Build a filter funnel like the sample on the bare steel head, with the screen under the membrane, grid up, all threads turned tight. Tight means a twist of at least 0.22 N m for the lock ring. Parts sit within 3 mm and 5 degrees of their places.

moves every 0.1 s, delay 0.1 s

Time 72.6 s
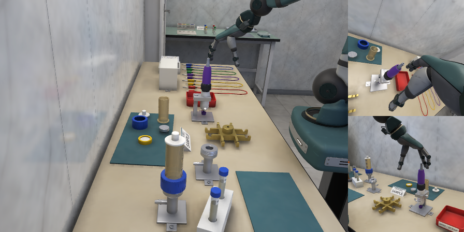C525 R547570530500600499423500564096t515488623i521606624m504606625e637490462

hold
R500497500
R500490500e500491500
R500482500e500482500
R500477500e500478500
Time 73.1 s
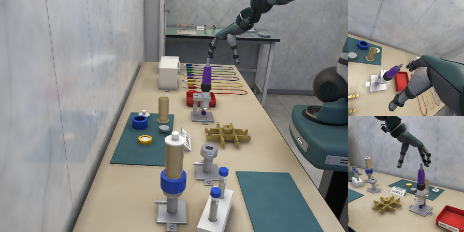C525 R547567530499600499423500564096t515488623i521606624m504606625e637489461

R500475500e501479499
R500477500e500479500
R500482500e499479501
R500490500e498482502
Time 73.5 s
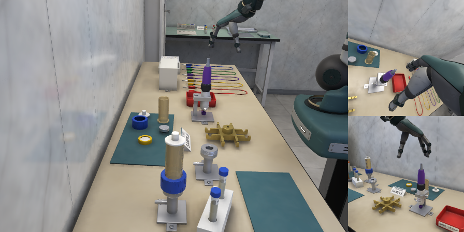C525 R547556530499600499423500564096t515488623i521606624m504606625e637477461

hold
hold
hold
hold
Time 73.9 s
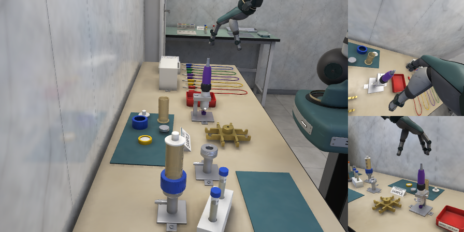C525 R547556530500600499423500564096t515488623i521606624m504606625e637475462

hold
B496500500
B485500500
B469500500
B456500500
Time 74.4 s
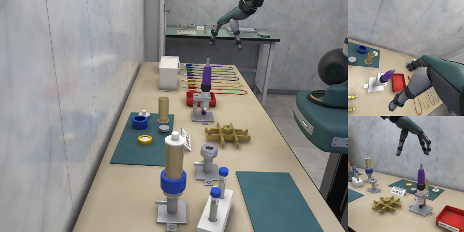C525 R549556530500600499423500564096t515488623i521606624m504606625e639475461

B448500500
B446500500
B451500500
B461500501
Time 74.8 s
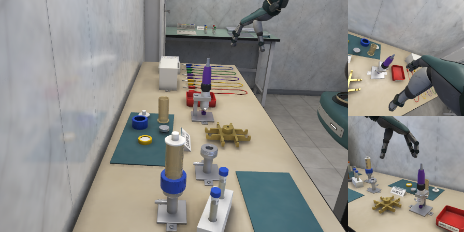C525 R571556528500600499423500564096t515488623i521606624m504606625e660475459

B476500501
B491500500
hold
hold
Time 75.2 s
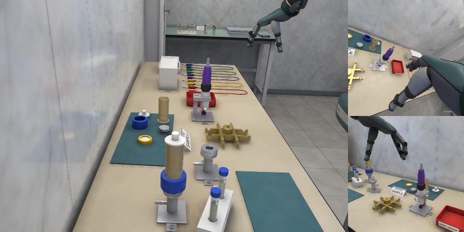C525 R583555526499600499423500564096t515488623i521606624m504606625e672475458

hold
hold
hold
R493503498500498500500t500502501i500498501m500498500
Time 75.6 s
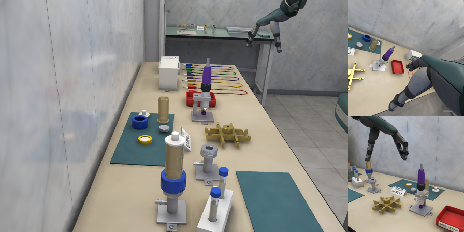C525 R582555526499600499423500564096t515488623i521606624m504606625e671475458

R486506495500496500500t500512501i500488501m500488500
R478510493500494500500t500511501
R471513490500493500500t500513500i500488500m500488500
R463516487500491500500t500511500i500489500m500488500
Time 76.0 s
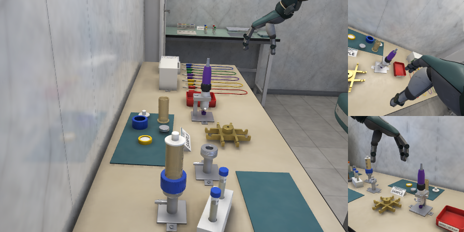C525 R576558525500600500420500560084t515497624i521595626m504597625e668474461

R457519485500490500500t500512500i500488500m500488500
R454521484500490501500t500507500i500495500m500494500
R453521483500491501500t500505500i500496500m500495500
R454522482500492501500t500507500i500496500
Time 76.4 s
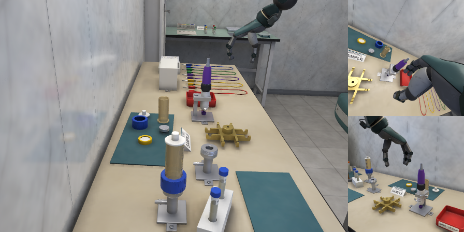C525 R557567518500600500412500547059t515510624i521583626m504584625e651474472

R454523482500492501500t500502500i500498500
R454524483500492501500t500507500i500495500m500497500
R454525483500493500500t500498500i500501500m500499500
R455525483500493501500
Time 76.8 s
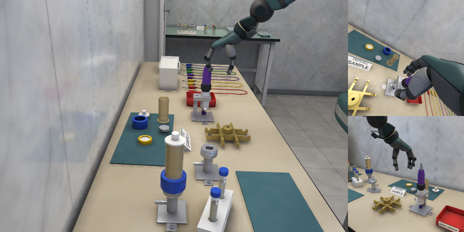C525 R540576512500600500407500537051t515514624i521580626m504581625e637476477

R456526483500494501500
R457527484500494501500
R457528485500495501500
R457528485500495501500
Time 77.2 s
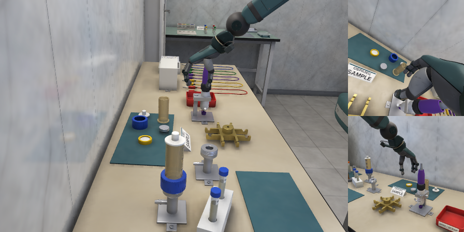C525 R519589504501600500404501527053t515513624i521581626m504581625e615486481

R458529485500495501500
R460530485500496501500
R463530487500496501500
R471529490500497501500
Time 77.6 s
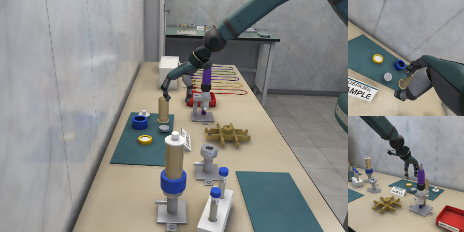C525 R504600499501600500402501521054t515512624i521581626m504581625e602496481

R480528493500498501500
R489523496
R496517498
R499508499
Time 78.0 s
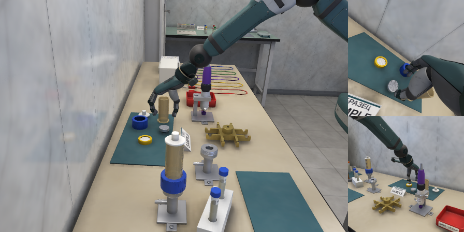C525 R494613495500600500402500518054t515512624i521581626m504581625e592507481

hold
hold
hold
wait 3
R500505500
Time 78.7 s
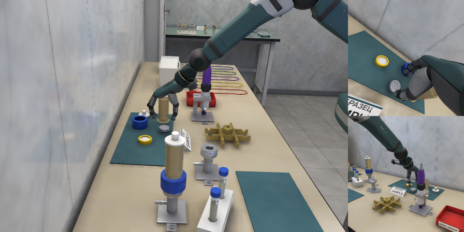C525 R494614495500600500402500518054t515512624i521581626m504581625e592507481

R500510500
R500515500
R500518500t500505500i500495500m500495500
R500517500
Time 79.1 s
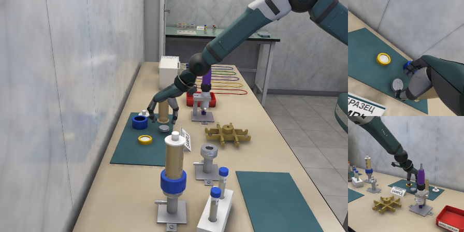C525 R494619495500600500402500518054t515512624i521581626m504581625e590509481

R501514500t500505500i500495500m500495500
R501510500t500504500i500495500m500495500
R500508500t500504500i500494500m500495500
Rt500504500i500494500m500495500
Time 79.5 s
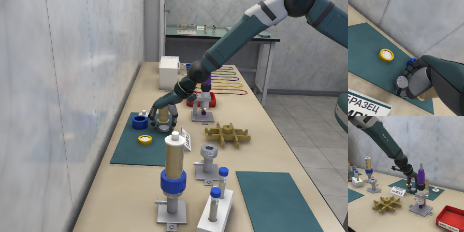C525 R494624495500600500402500518041t515518624i521574626m504574625e588512482

Rt500504500i500494500m500495500
Rt500504500i500494500m500495500
Rt500499500i500499500m500495500
Rt500501500i500498500m500499500
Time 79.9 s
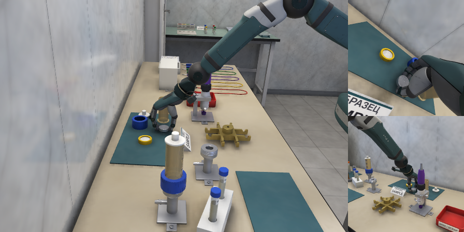C525 R494625495500600500402500518034t515520625i521569626m504568626e588513482

Rt500507499i500495499m500499499
Rt501514498i500492498m500498499
hold
Rt501514498i499491498m500495499
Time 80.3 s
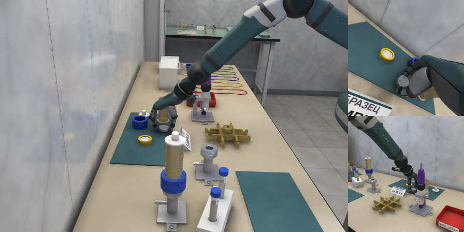C525 R494625495500600500402500518032t515521625i521568626m504568625e588513482

Rt501513497
R500498500t501514497i499490497
R500492500
R501484499m500495498
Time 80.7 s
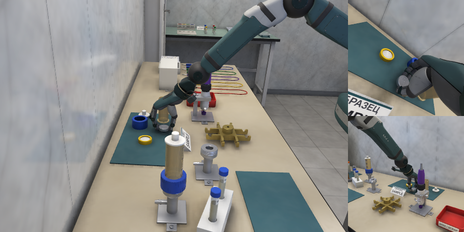C525 R494624495500600500402500518031t515522625i521568626m504568626e588513482

R504475494500499500500
R507469488500498500500t501515497i500490498
R512470477500496500500
R517475467500495499500
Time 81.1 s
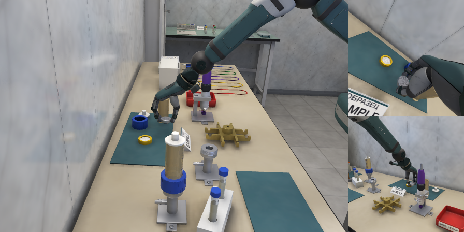C525 R496613491499600500401499516031t515522625i521568625m504568625e592506480

R522480459500493499500
R525482455500492500500
R526484453500492500500
R525485451500492499500
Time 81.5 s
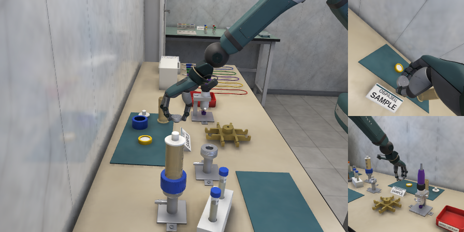C525 R507605474499600500400499506031t515522625i522567626m504568625e601496473

R525486450500491499500
R526487451500491500500
R526488451500490500500
R525490452500490499500
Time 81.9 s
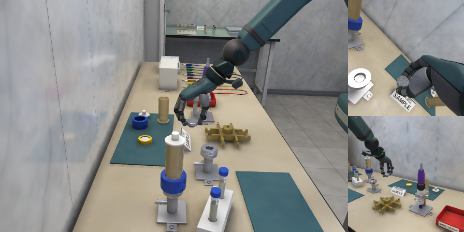C525 R518599454499600500400499492031t515522625i522567626m504568625e611488466

R522495457499491499500
R519499463499493500500
R514503472499494500500
R509504481500496499500
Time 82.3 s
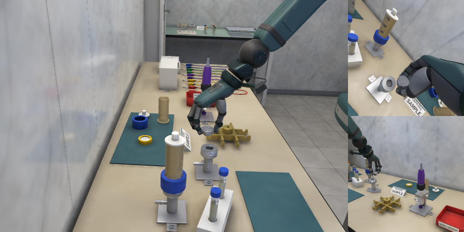C525 R527597438499600500402499480031t515522625i522567626m504568625e617484461

R504503489
hold
R501500499
hold
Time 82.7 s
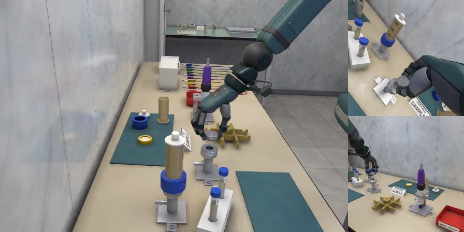C525 R529598434500600500403500477031t515522625i522567626m504568625e618484459

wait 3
R500501500
R499503500
R499505500
R499505500
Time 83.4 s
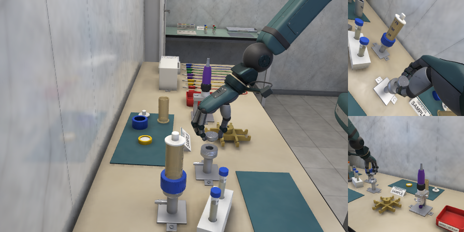C525 R529599434500600500403500477031t515522625i522567626m504568625e617484459

R499505500
R499505500
R500506500
R500505500
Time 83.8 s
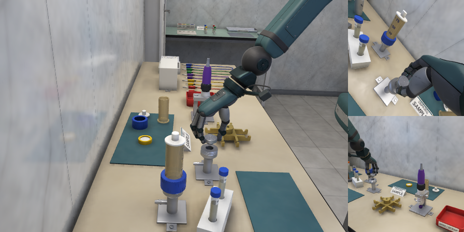C525 R529601434500600500403500477031t515522625i522567626m504568625e616486458

R500505500
R499505500
R500506500
R500505500
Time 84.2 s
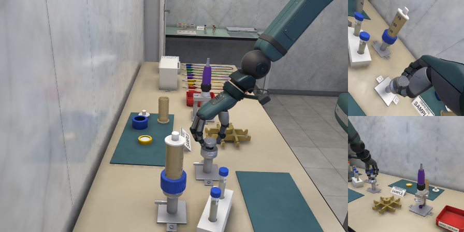C525 R528604434500600500403500477031t515522625i522567626m504568625e614487458

R500505500
R500505500
R500504500
hold
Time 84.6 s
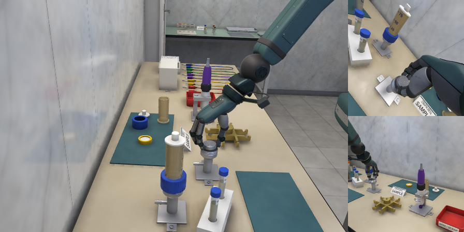C525 R528606434500600500403500477031t515521625i522567626m504567625e612488458

R500502500500500500500
hold
hold
R500500500
hold
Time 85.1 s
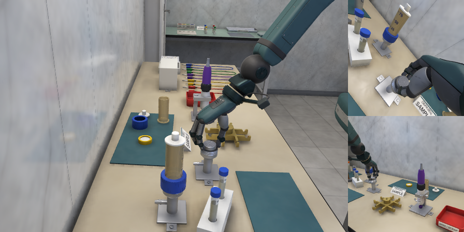C525 R528606434500600500403500477031t515521625i521567626m504567625e612488458

hold
hold
Rt501509498i499494498m501498499
Rt500502500i500499500m500499500
Rt500498500i500502500m500502500
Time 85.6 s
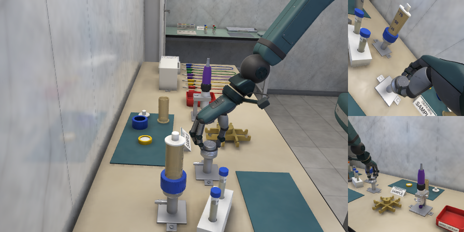C525 R528606434500600500403500477032t515521625i521567626m504567625e612488458

Rt500497500i500504500m500504500
Rt500493500i500510500m500509500
Rm500511500
Rt500498500m500507501
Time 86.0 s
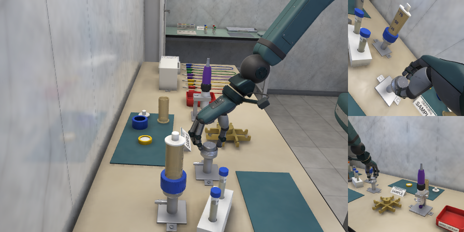C525 R528606434500600500403500477043t515516625i521574626m504573625e612488458

Rm500502500
R500497500t500502499
R500490500
R499482502t500501500i500499500
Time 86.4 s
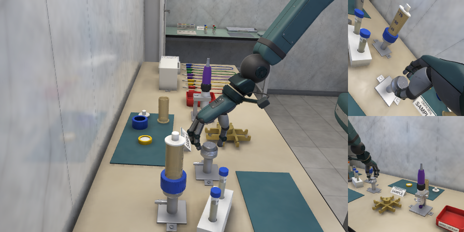C525 R528605434500600500403500477047t515516624i521578626m504578625e613487458

R495476505500501500500
R488475510500503500500t500493500i500507499m500507500
R479481518500505500500
R471490526500506500500
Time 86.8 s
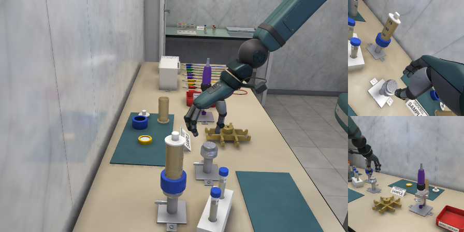C525 R523595438500600500402500481056t515511624i522582625m504582625e616485460

R464498532500507500500i500502500
R459504536500507500500
R458509538500507500500
R458513538500507501500
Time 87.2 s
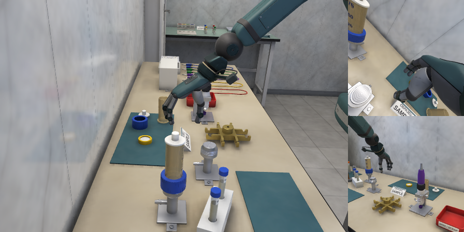C525 R506596452501600500400501492060t515509624i522584625m504584625e606492464

R459515537500507501500
R460517537500506501500
R460519536500506501500
R464521533500505501500
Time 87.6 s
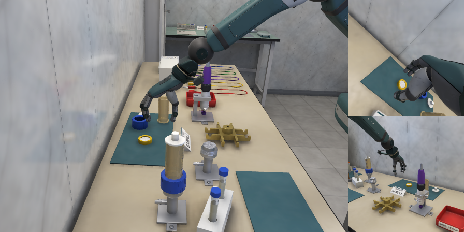C525 R491602465501600500400501500060t515509624i522584625m504584625e596501468

R472524526500504501500
R481524518
R490522510500501501500
R496516504
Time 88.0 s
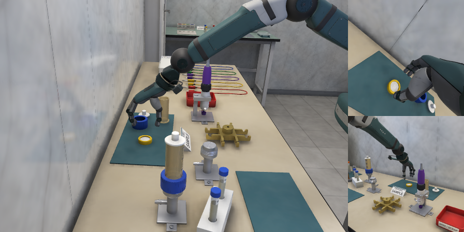C525 R480612474501600500400501505060t515509624i522584625m504584625e586515472

hold
R500502501
hold
hold
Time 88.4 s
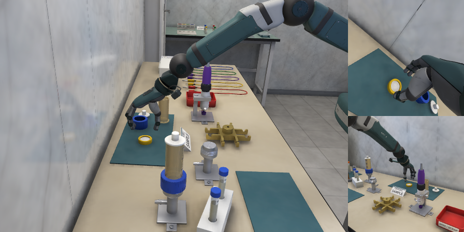C525 R479615475500600500400500506060t515509624i522584625m504584625e584518473

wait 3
R500504500
R500510500
R500515500
R500517500t500506500i500495500m500495500
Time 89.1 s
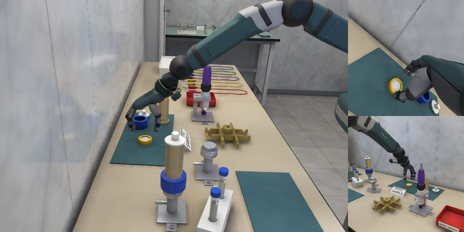C525 R479617475500600500400500506060t515509624i522584625m504584625e583519473

R500517500
R500514500t500506500i500495500m500495500
R500511500t500504500i500495500m500495500
R500508500t500504500i500495500m500495500
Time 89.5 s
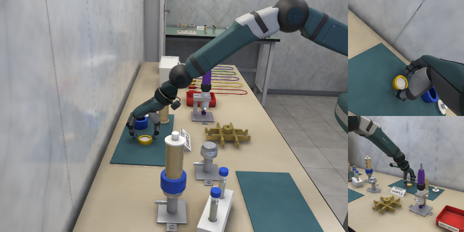C525 R479624475500600500400500506051t515514624i521580625m504580625e581523473

R500504500i500495500m500495500
Rt500504500i500495500m500495500
Rt500499500i500496500m501500500
Rt500501500i499500500m501500500
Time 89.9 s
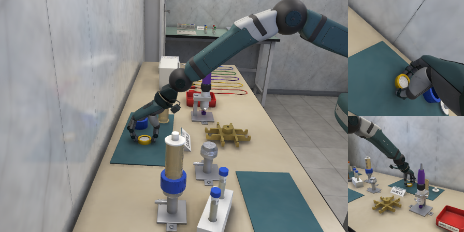C525 R479626475500600500400500506043t515517624i521574625m504575625e581524473

Rt500507499i499498499m500499499
Rt501513498i499495499m500496499
Rt501514498i500493499
Ri500492499m500495499
